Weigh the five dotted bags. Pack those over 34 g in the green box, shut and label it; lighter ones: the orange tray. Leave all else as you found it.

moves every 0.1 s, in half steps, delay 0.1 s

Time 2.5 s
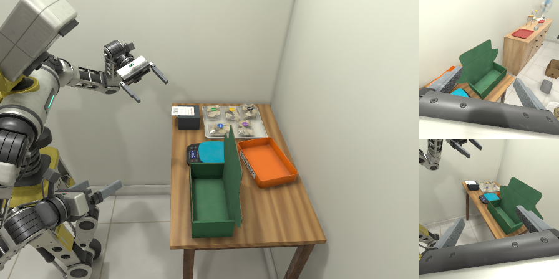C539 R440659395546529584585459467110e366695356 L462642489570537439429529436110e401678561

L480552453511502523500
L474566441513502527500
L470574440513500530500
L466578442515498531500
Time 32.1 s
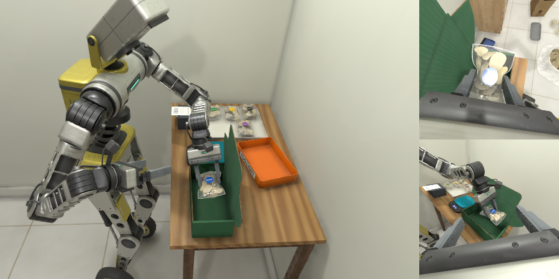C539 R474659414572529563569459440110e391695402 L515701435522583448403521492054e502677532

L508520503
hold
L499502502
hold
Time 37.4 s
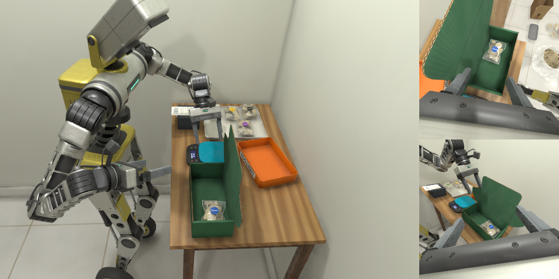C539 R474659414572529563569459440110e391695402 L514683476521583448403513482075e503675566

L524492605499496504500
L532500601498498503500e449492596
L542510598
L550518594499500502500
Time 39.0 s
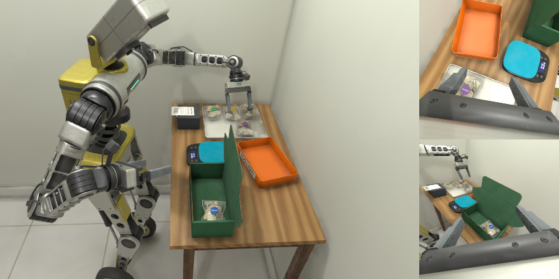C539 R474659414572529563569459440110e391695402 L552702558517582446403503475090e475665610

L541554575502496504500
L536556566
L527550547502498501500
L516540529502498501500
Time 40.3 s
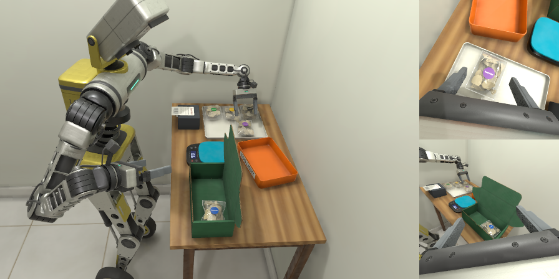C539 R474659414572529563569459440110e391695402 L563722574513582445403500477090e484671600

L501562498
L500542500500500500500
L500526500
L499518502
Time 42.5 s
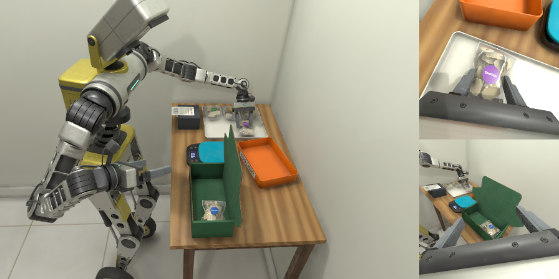C539 R474659414572529563569459440110e391695402 L563739572513582444402501479058e487676594

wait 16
L500470500
L500438500
L499414494500498500500
L493412482499496502500e479482529
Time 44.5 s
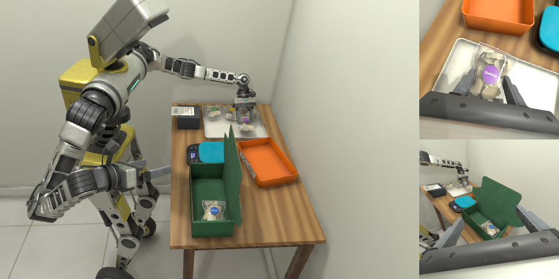C539 R474659414572529563569459440110e391695402 L563730572513582444402501479058e485674597

L484442451499488502500
L474480421500480500500
L459502410500478500500
L448508412499480502500
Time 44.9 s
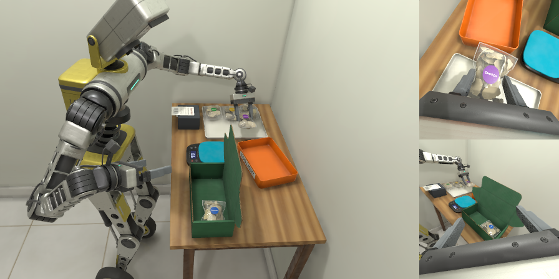C539 R474659414572529563569459440110e391695402 L559720560518582446405500468058e479673603

L437506421497482500500
L428502429498484499500
L426498428500484500500
L430496423500482500500
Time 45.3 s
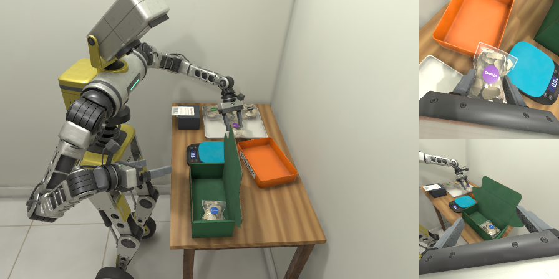C539 R474659414572529563569459440110e391695402 L544721543526582449410501456058e470673609

L435494420500482500500
L439496418499482502500
L447512424497484500500
L456530432497486500500
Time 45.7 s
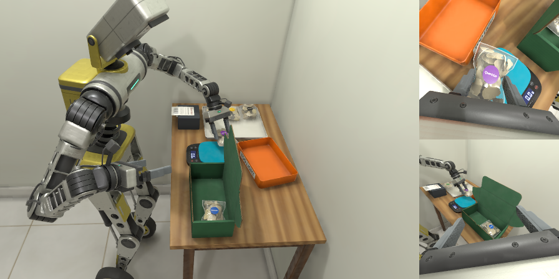C539 R474659414572529563569459440110e391695402 L530720526532582453417501444058e467676608

L472536457499490502500
L487532480500494500500
L495526494
L497518498
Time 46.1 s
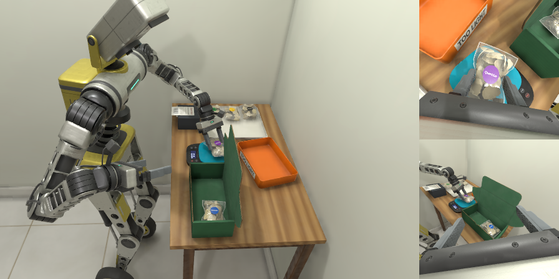C539 R474659414572529563569459440110e391695402 L525728518535582455421500439058e465685602

L500514500
L500514500500500500540
L500510500500500500540
L500504500500500500523
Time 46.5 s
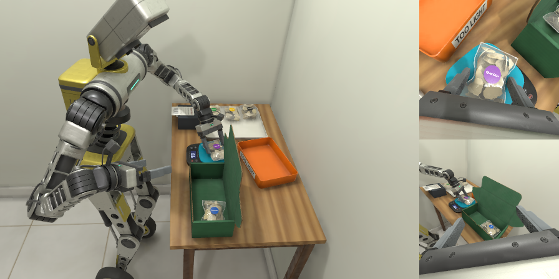C539 R474659414572529563569459440110e391695402 L525731517535582455421500439094e464686601

L500500500
hold
hold
hold
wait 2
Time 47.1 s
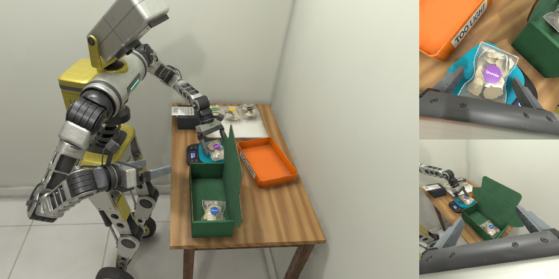C539 R474659414572529563569459440110e391695402 L525731517535582455421500439102e464687601

hold
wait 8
L500500500500500500467
hold
hold
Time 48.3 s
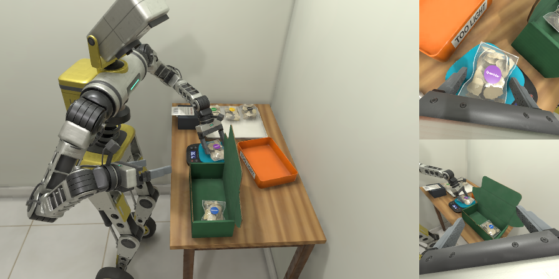C539 R474659414572529563569459440110e391695402 L525731517535582455421500439075e464687601

hold
L500500500500500500490
L500500500500500500490
L500500500500500500495
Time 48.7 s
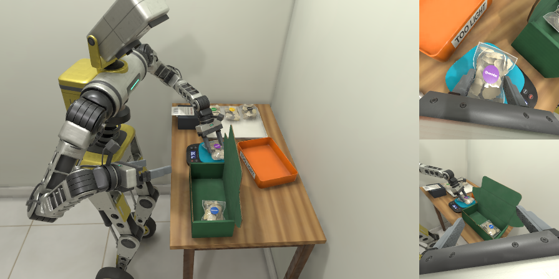C539 R474659414572529563569459440110e391695402 L525731517535582455421500439059e464687601

hold
hold
hold
L500486500
L500456500
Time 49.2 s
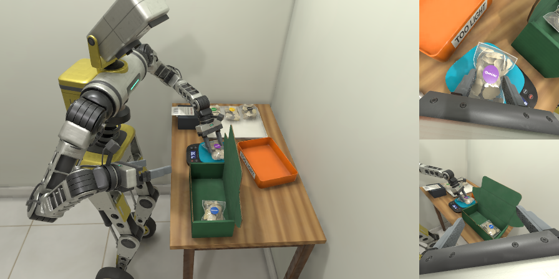C539 R474659414572529563569459440110e391695402 L525731517535582455421500439055e464687601

L488432499502502501500
L465424497505508506500
L445432487512514511500
L432448467516520512500
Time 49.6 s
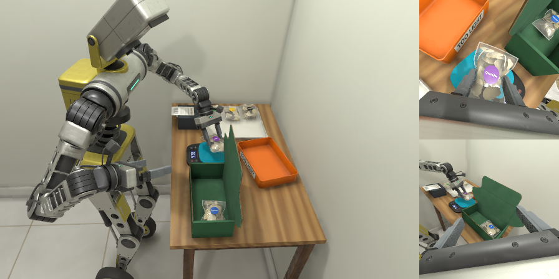C539 R474659414572529563569459440110e391695402 L521718517533583455420500441055e467683603

L438460442516522512500
L467464421513520510500
L490464406510518507500
L502466400509516504500
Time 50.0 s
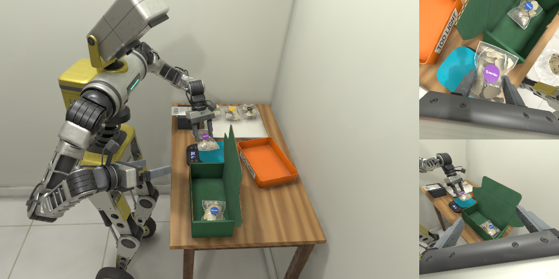C539 R474659414572529563569459440110e391695402 L510708506520590461412499453055e479686591

L506466398506512502500
L506468398504510501500e564478393
L505472399504506501500e554468400
L506478398501504498500e537474400
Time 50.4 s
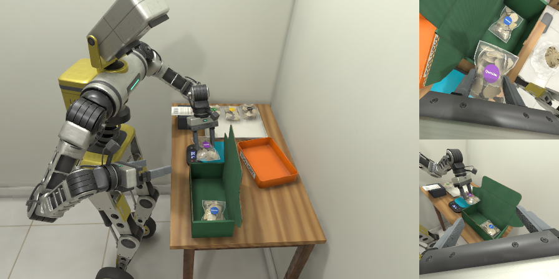C539 R474659414572529563569459440110e391695402 L510701483514593465407499462055e495686565

L507496406
L515530426
L520550453
L517552480
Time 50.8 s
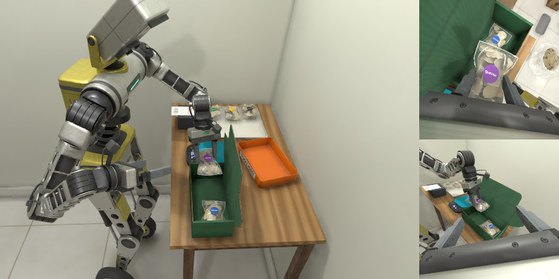C539 R474659414572529563569459440110e391695402 L512701463514593466407500464055e500682547

L511540496
hold
L502504501
hold
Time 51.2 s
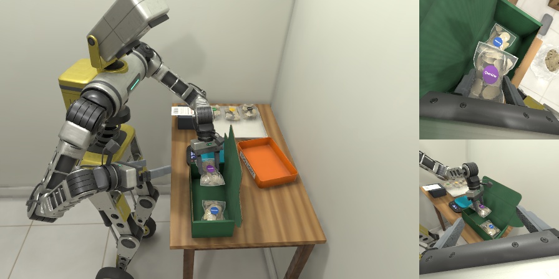C539 R474659414572529563569459440110e391695402 L515709461514593465407500464055e499684547

hold
hold
hold
hold
hold
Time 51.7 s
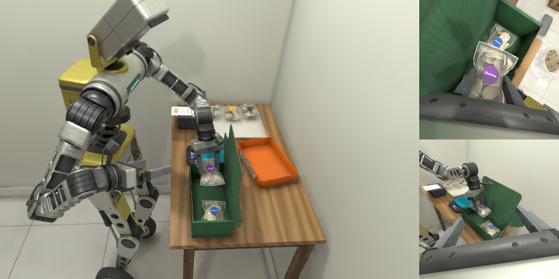C539 R474659414572529563569459440110e391695402 L515709461514593465407500464055e499684547

hold
hold
hold
hold
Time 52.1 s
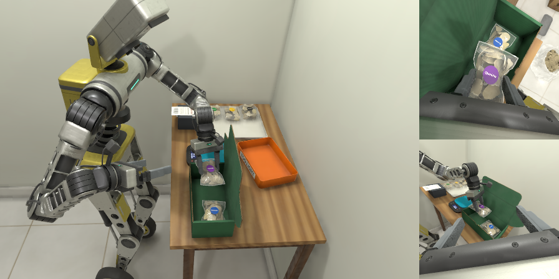C539 R474659414572529563569459440110e391695402 L515709461514593465407500464055e499684547

hold
hold
hold
hold
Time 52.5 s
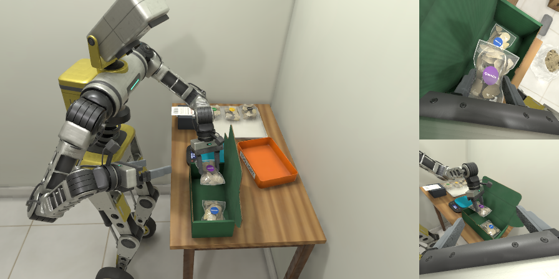C539 R474659414572529563569459440110e391695402 L515709461514593465407500464055e499684547

hold
hold
hold
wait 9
L504526505
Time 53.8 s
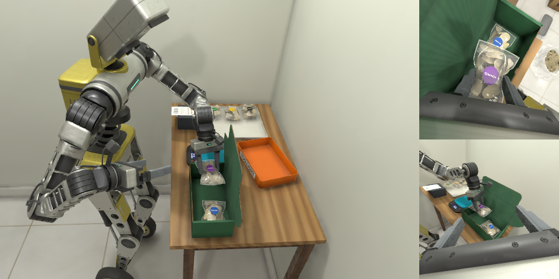C539 R474659414572529563569459440110e391695402 L515709461514593465407500464055e499684547

L507554510
L507568510
L506568505
L504568501
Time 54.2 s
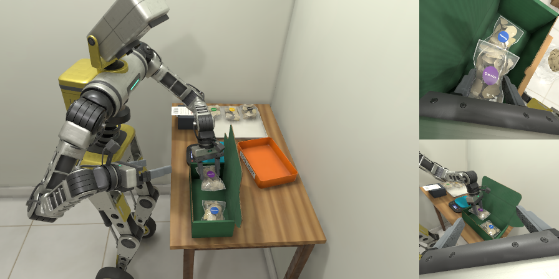C539 R474659414572529563569459440110e391695402 L516721462514593465407500464055e496687550

L504566501
L502552501
L500536500
L500524500
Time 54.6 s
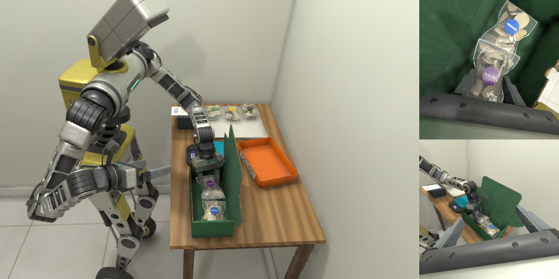C539 R474659414572529563569459440110e391695402 L517733463514593465407500464055e493691551

L500516500
L500514500
L500514500500500500520
L500510500
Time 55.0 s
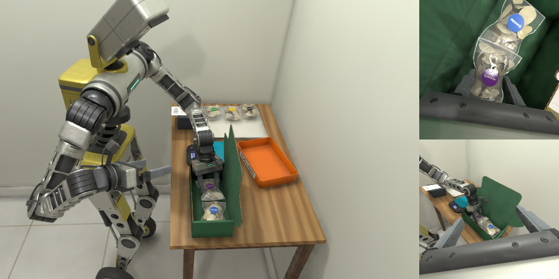C539 R474659414572529563569459440110e391695402 L517737463514593465407500464055e492692552

hold
hold
hold
hold
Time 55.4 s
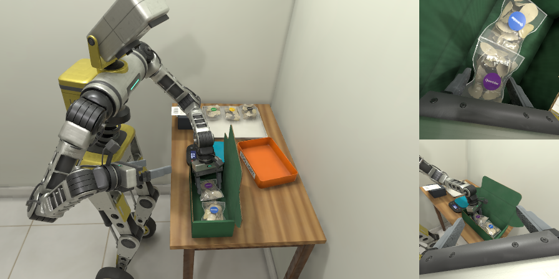C539 R474659414572529563569459440110e391695402 L517738463514593465407500464075e491692552

hold
hold
hold
hold
